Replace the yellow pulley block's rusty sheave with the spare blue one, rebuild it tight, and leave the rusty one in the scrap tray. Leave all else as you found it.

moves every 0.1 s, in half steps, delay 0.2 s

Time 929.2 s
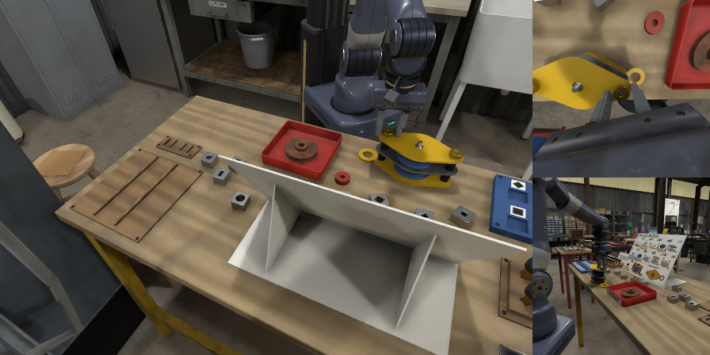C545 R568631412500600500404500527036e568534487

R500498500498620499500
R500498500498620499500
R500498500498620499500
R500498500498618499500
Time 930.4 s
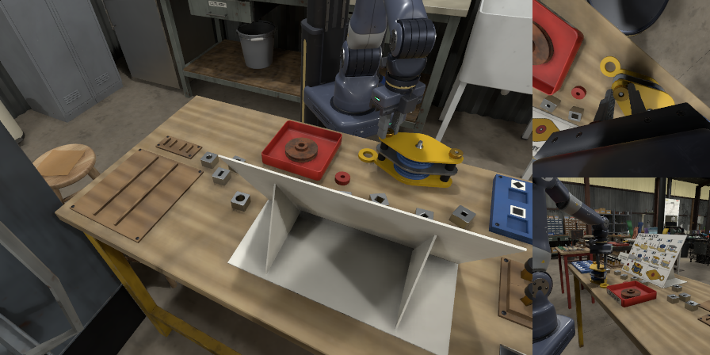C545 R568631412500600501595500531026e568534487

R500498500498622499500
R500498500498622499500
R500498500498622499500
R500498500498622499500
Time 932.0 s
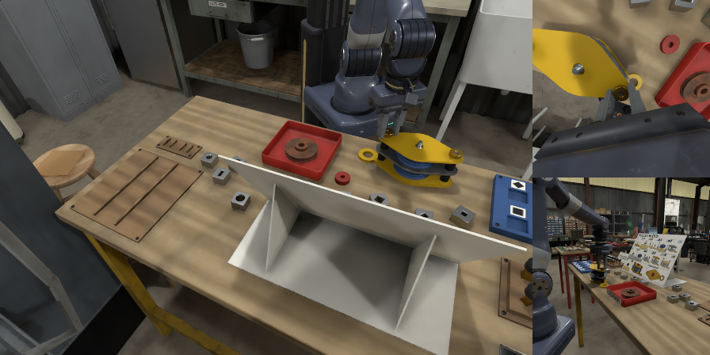C545 R567631412500600500402500479026e568534487

R500498500500400500510
R500498500500380500500
R499500502499380502500
R499500502499380502500
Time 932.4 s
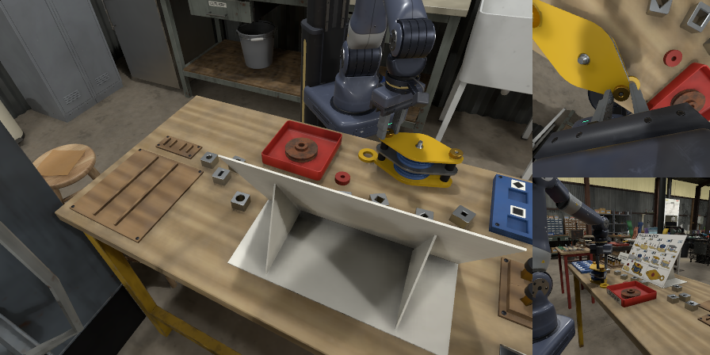C545 R568631411500600500416500446036e568534487

R501500503502378501500
R500500500502380501500
R500500500502380501500
R499500502500380500500
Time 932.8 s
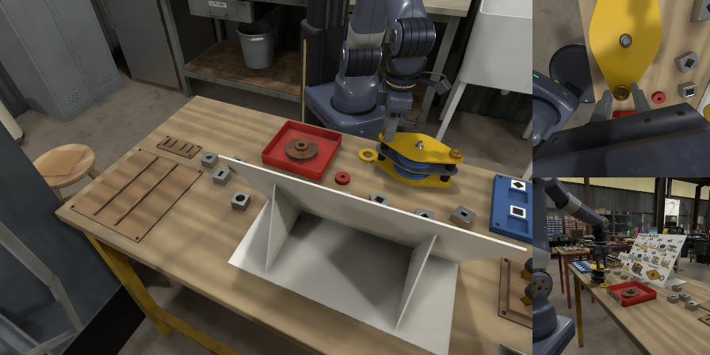C545 R568631412500600500490500401036e568534488

R499500502500380500500
R500500500502380501500
R500500500502378501500
R500500500502378501500
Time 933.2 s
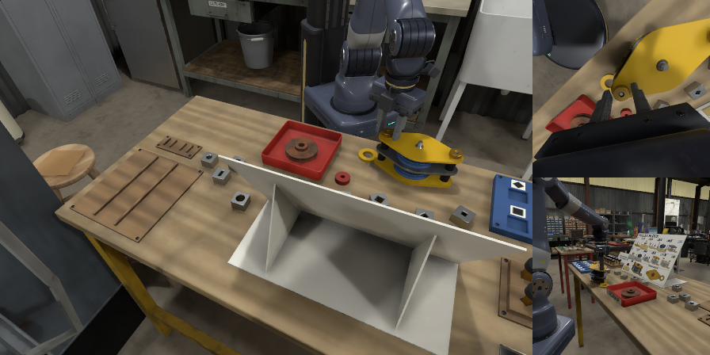C545 R568631412500600499571499430036e568534488

R499498502500382500500
R500498500500380500500
R500500500499378502500
R500500500501380503500
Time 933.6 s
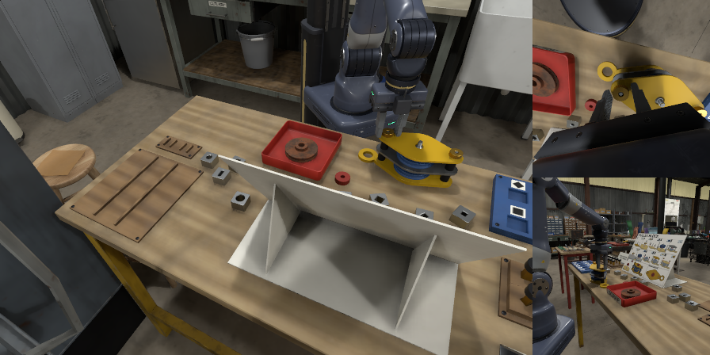C545 R568631412500600500599500512036e568534487

R499500502502378501500
R497500501502380501500
R498498499500380500500
R500498500500380500500
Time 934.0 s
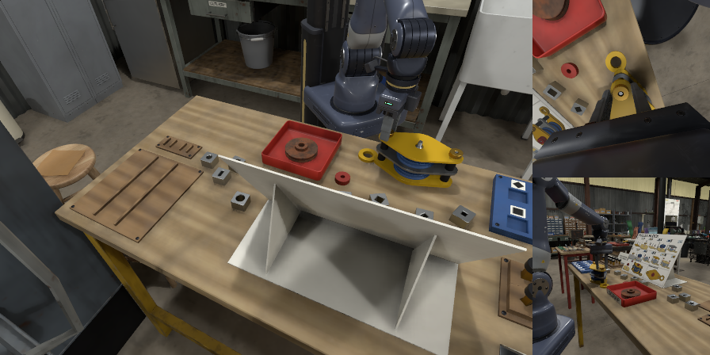C545 R568631412500600500552500586036e568534487

R499500502500380500500
R499500502499380502500
R500500500499380502500
R500500500502380501500
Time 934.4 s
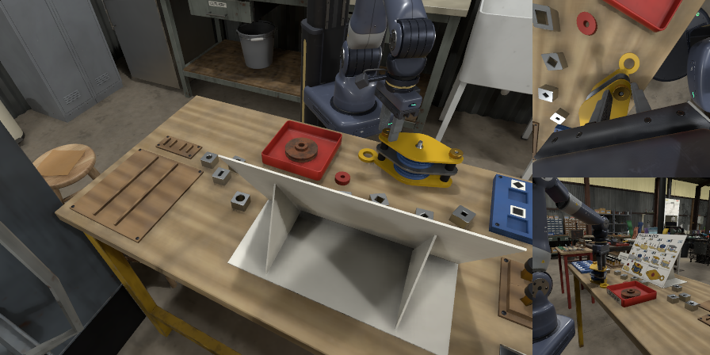C545 R568631412500600500465500594036e568534487

R500500500502388501500
R500498500500430500500
hold
R499500502500496500500
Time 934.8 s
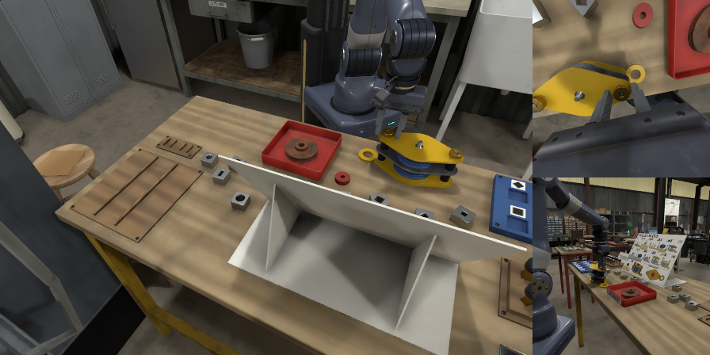C545 R568631411500600500406500534036e568534487

R499500502
hold
R500498500500510500464
R500500500500550500500
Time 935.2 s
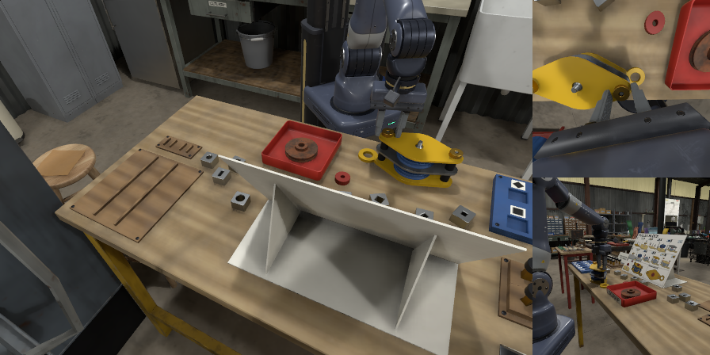C545 R568631412500600500402500522036e568534487

R500500500498594499500
R502500501498618499500
R500500500498620499500
R500500500499620497500
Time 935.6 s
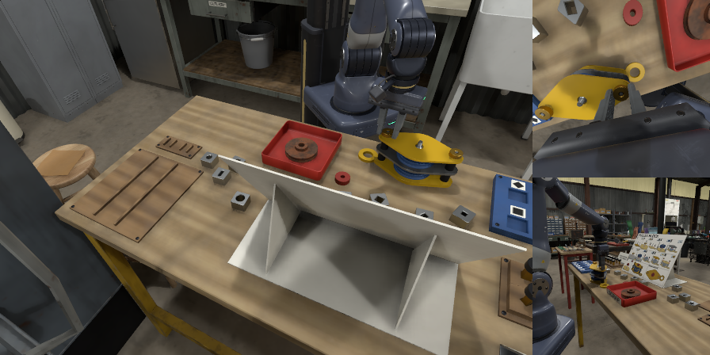C545 R567631412500600500424500564026e568534487

R500500500499620497500
R500500500498622499500
R500500500498620499500
R500500500498622499500
